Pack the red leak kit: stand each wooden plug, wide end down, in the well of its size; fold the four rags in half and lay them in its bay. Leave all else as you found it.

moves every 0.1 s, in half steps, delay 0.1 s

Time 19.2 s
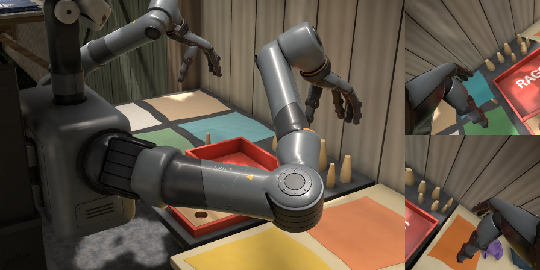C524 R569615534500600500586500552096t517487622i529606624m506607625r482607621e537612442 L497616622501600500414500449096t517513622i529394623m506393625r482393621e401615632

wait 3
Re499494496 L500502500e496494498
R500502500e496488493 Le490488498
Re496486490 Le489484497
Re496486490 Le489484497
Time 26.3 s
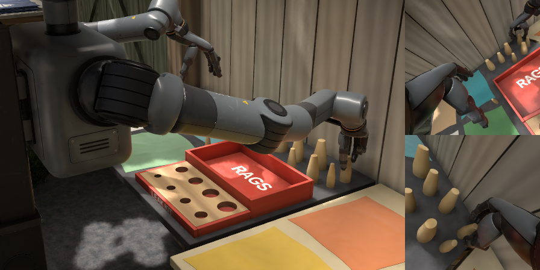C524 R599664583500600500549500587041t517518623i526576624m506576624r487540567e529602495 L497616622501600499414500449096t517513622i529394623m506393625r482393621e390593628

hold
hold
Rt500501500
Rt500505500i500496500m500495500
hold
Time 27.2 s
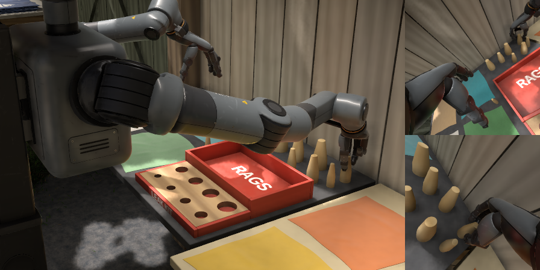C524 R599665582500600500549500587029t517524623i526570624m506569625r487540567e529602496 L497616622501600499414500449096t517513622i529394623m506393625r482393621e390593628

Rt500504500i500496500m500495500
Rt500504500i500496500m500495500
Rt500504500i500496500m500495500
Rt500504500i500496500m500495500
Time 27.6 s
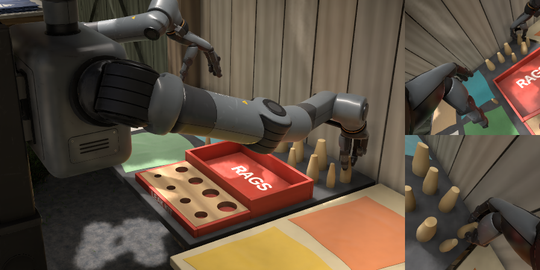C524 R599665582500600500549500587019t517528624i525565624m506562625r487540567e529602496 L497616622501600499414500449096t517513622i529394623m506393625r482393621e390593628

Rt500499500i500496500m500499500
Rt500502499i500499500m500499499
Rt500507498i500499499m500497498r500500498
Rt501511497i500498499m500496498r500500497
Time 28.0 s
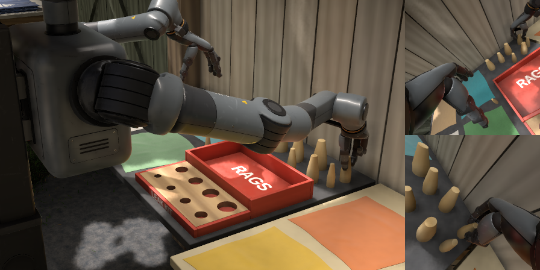C524 R599665582500600500549500587018t517528624i525563625m506561625r487540567e529602496 L497616622501600499414500449096t517513622i529394623m506393625r482393621e390593628

Rt501508498m500497499
Rr500500497
Rm500496499r500500497
Ri500496499r500500497
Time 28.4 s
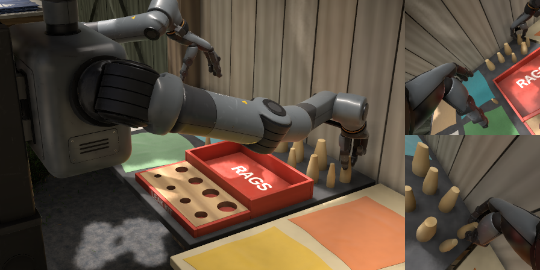C524 R599665582500600500549500587016t517530623i525564624m506561625r487541563e529602496 L497616622501600499414500449096t517513622i529394623m506393625r482393621e390593628

Rr500500497
R500496500r500500497
R500490500m500496498
R500476500t500507498r500501498
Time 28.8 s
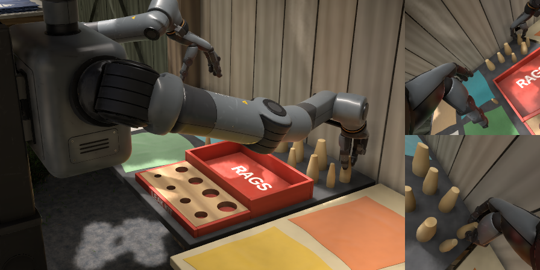C524 R599665582500600500549500587016t517530623i525563624m506560625r487541559e529602495 L497616622501600499414500449096t517513622i529394623m506393625r482393621e390593628

R499462499r500501498e516484482
R500446497
R499432499
R485426492500494500500r500501499
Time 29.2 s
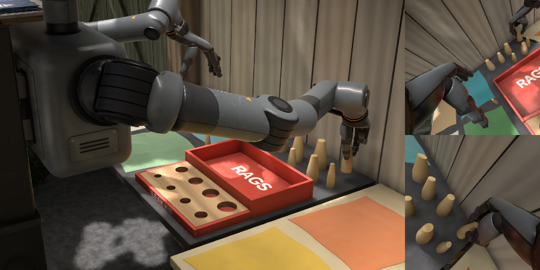C524 R599655582500600500549500587016t517530623i525563624m506560624r487542557e531599492 L497616622501600499414500449096t517513622i529394623m506393625r482393621e390593628

R467428482500484500500
R446450468499476501500t501508499
R431478461499470501500t501509498i500496499m500495498
R424498456501466501500
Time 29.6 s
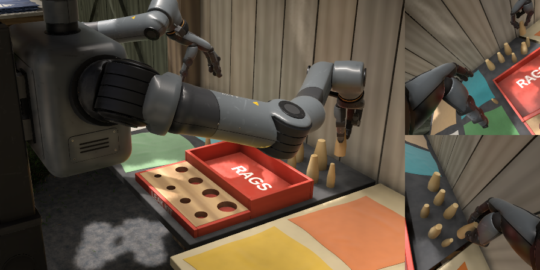C524 R590643578501600500537500593016t517530623i525563624m506561624r486542556e536597480 L497616622501600499414500449096t517513622i529394623m506393625r482393621e390593628

R421504456501464501500t501510498i500495499
R419504458499464501500e499506435
R421502459499464501500
R422504458500464503500
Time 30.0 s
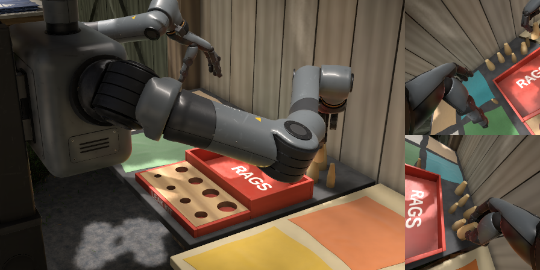C524 R573643569501600500512500599015t517530624i525563625m506561624r486542556e536601464 L497616622501600499414500449096t517513622i529394623m506393625r482393621e390593628

R421504456500466503500
R419504458499466501500
R421504459499464501500
R421504459499464501500
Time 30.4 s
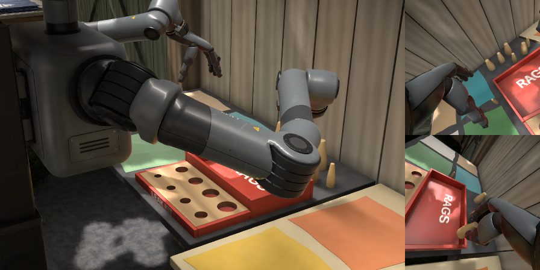C524 R557644560501600501487500599015t517530624i525563625m506561624r486542556e534602452 L497616622501600499414500449096t517513622i529394623m506393625r482393621e390593628

R421504459499464501500
R422504458499464501500
R421504456500466503500e491492464
R419504458500466503500
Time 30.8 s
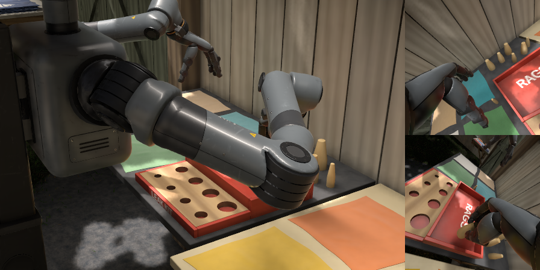C524 R540644551501600500461500592015t517530624i525563625m506561624r486542556e532602443 L497616622501600499414500449096t517513622i529394623m506393625r482393621e390593628

R421504459499464501500
R421504459499464501500
R421508459499464501500
R419514458499466501500
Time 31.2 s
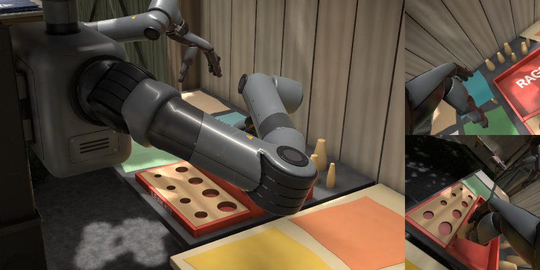C524 R523645542501600500439500579015t517530624i525563625m506561624r486542556e530600436 L497616622501600499414500449096t517513622i529394623m506393625r482393621e390593628

R418524456499468501500
R424532462500470503500
R432536468500474503500
R447536476499482501500
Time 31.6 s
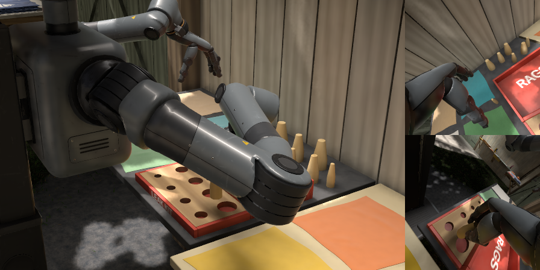C524 R506651533500600500422500563015t517530624i525563625m506561624r486542556e527601432 L497616622501600499414500449096t517513622i529394623m506393625r482393621e390593628

R461534482499488501500
R478526491500492500500
R490520495
R497512500
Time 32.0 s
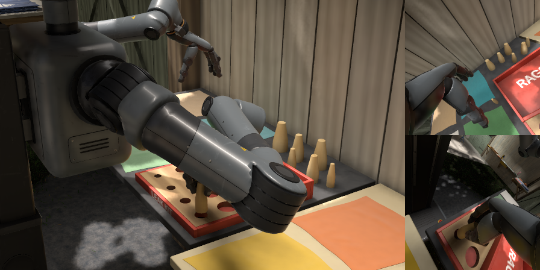C524 R498657530500600500417500556015t517530624i525563625m506561624r486542556e525604430 L497616622501600499414500449096t517513622i529394623m506393625r482393621e390593628

hold
R500500500
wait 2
R501500499
R503500497
R502500496
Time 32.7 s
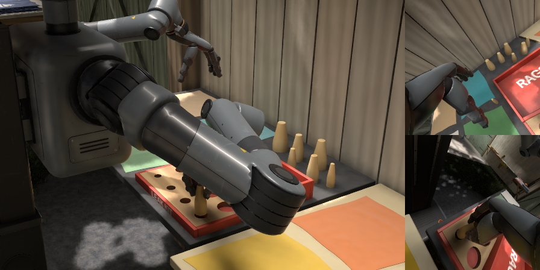C524 R498658530500600500417500556015t517530624i525563625m506561624r486542556e525605430 L497616622501600499414500449096t517513622i529394623m506393625r482393621e390593628

R502500496
R502500496
hold
hold
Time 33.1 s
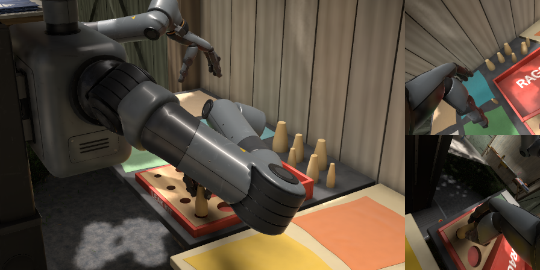C524 R499658529500600500417500556015t517530624i525563625m506561624r486542556e524604429 L497616622501600499414500449096t517513622i529394623m506393625r482393621e390593628

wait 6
R499498499
R499500499
R499502499
R499504499
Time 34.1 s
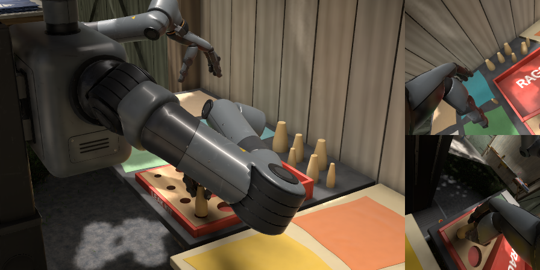C524 R499659529500600500417500556015t517530624i525563625m506561624r486542556e524604429 L497616622501600499414500449096t517513622i529394623m506393625r482393621e390593628

R500506500
R500508500
R500508500
R500510500
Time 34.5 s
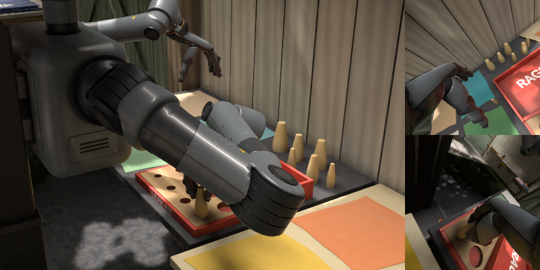C524 R499660529500600500417500556015t517530624i525563625m506561624r486542556e524605429 L497616622501600499414500449096t517513622i529394623m506393625r482393621e390593628

R499512499
R500514497
R502514496
R502512496
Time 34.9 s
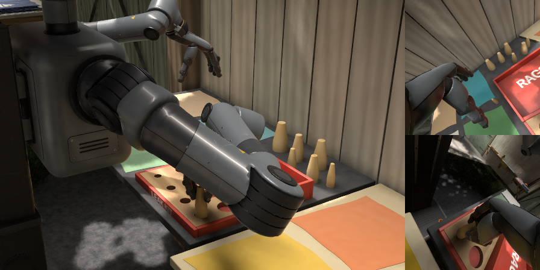C524 R499661529500600500417500556016t517530624i525563625m506561625r486542556e524605429 L497616622501600499414500449096t517513622i529394623m506393625r482393621e390593628

hold
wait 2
R500506494
R500502494
R500494497
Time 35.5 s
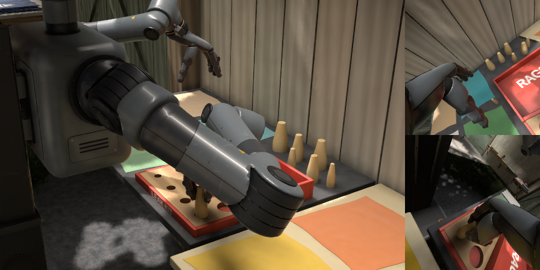C524 R499661529500600500417500556016t517530624i525563625m506561625r486542556e524606429 L497616622501600499414500449096t517513622i529394623m506393625r482393621e390593628

R500486497
R499484499
R500486500
Rt501507498m500496499
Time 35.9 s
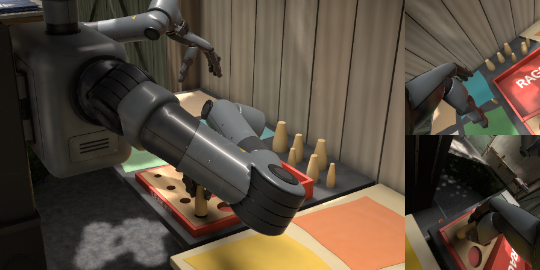C524 R498658529500600500417500556016t517530624i525563625m506561625r486542556e524604429 L497616622501600499414500449096t517513622i529394623m506393625r482393621e390593628

Ri500495498
hold
Ri500496499m500497499
hold
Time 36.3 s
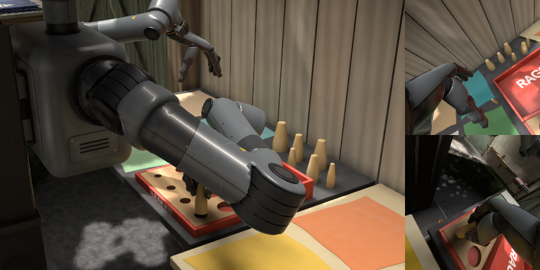C524 R499658529500600500417500556017t517529624i525563624m506561625r486542556e524604429 L497616622501600499414500449096t517513622i529394623m506393625r482393621e390593628

hold
hold
R500502500501500501500
R500502500504500502500
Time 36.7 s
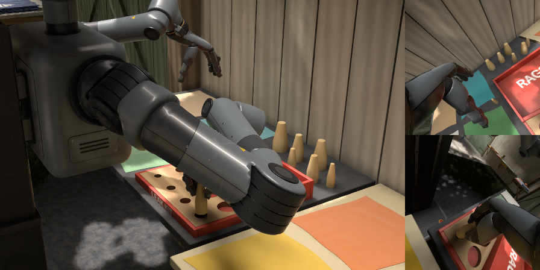C524 R499658529500600500417500556017t517529624i525563625m506561625r486542556e524604429 L497616622501600499414500449096t517513622i529394623m506393625r482393621e390593628

R501504499506500500500
R499504499506500500500
R500506500506500500500
R500506500506500500500
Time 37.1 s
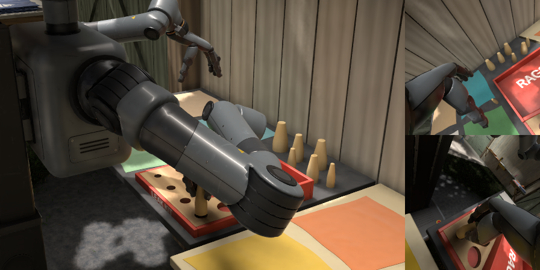C524 R498659529499600504417497556017t517529624i525563625m506561625r486542556e523604428 L497616622501600499414500449096t517513622i529394623m506393625r482393621e390593628

R500504500506500500500
R500502500506500500500
hold
hold
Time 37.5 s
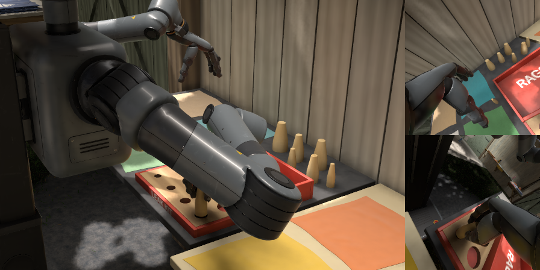C524 R499659529499600508417495556017t517529624i525563625m506561625r486542556e522604426 L497616622501600499414500449096t517513622i529394623m506393625r482393621e390593628

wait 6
R500502500
R500504500
R500506500
R500506500
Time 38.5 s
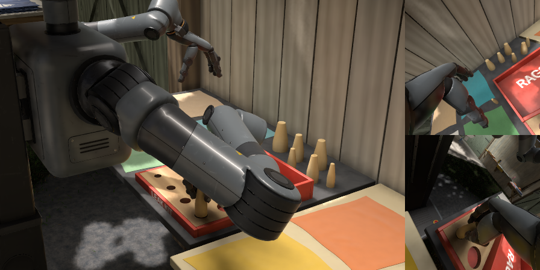C524 R499660529499600508417495556017t517529624i525563625m506561625r486542556e522604426 L497616622501600499414500449096t517513622i529394623m506393625r482393621e390593628

R500506500
R500506500
R500504500
R500504500
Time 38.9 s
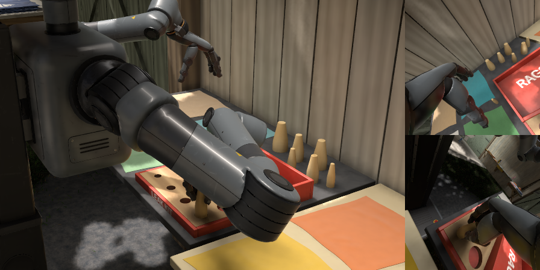C524 R499661529499600508417495556017t517529624i525563625m506561625r486542556e522605426 L497616622501600499414500449096t517513622i529394623m506393625r482393621e390593628

hold
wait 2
R500502500
R500506500
R500508500
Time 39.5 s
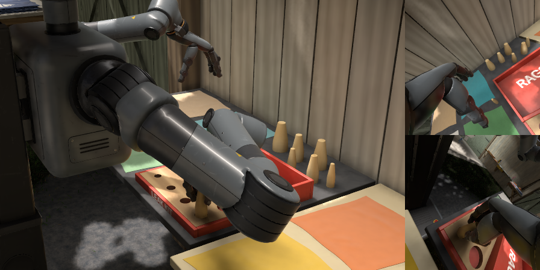C524 R499662529499600508417495556017t517529624i525563625m506561625r486542556e522605426 L497616622501600499414500449096t517513622i529394623m506393625r482393621e390593628

R500506500
R500506500
R500506500
R500504500
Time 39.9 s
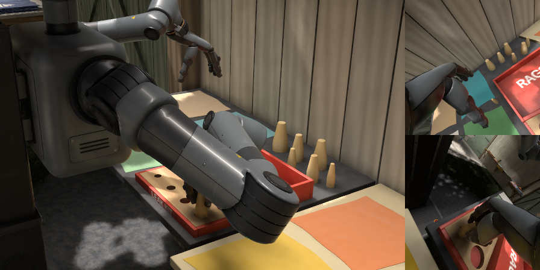C524 R499664529499600508417495556017t517529624i525563625m506561625r486542556e521606426 L497616622501600499414500449096t517513622i529394623m506393625r482393621e390593628

hold
hold
Rt500505499i500497499m500498499
Rt500502500i500499500m500499500
Rt500499500i500501500m500501500
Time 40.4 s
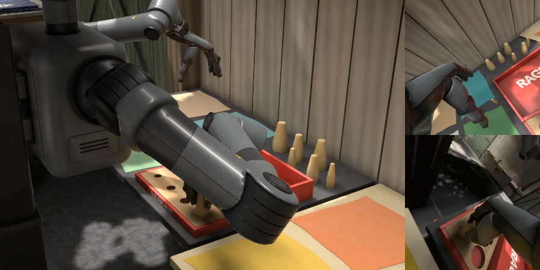C524 R499664529499600508417495556017t517529624i525564625m506561625r486542556e521606426 L497616622501600499414500449096t517513622i529394623m506393625r482393621e390593628

Rt500499500
Rt500498500i500502500m500502500
Rt500498500i500503500m500503500
Rt500495500i501506500m500507500r500499502
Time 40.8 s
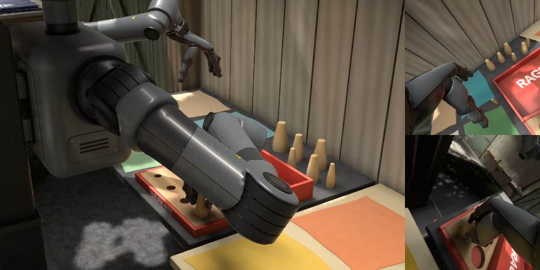C524 R499664529499600508417495556021t517527624i525565625m506563625r486542556e521606426 L497616622501600499414500449096t517513622i529394623m506393625r482393621e390593628

Rt500492500i501509500m500511500r500499505
Rt500494500i501507500r500499505
Rr500499506
Ri500501500r500499505
